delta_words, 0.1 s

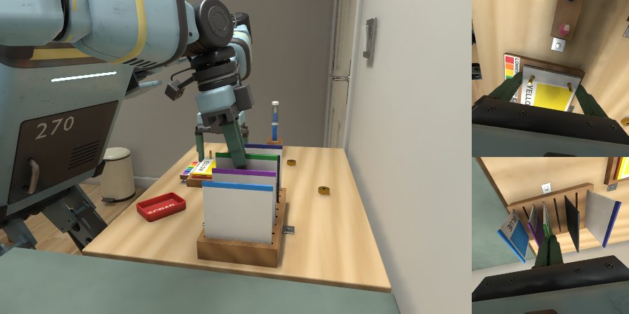R 3 181 513, 25 97 -4, 20 -1 98, 2. L -39 282 798, 0 100 0, 98 0 -20, 103. Base. Camera 320, -1 33 94, 100 2 0

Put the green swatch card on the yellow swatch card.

R left 8 up 38 away 2 tipaway 0 close 2 L right 0 open 7
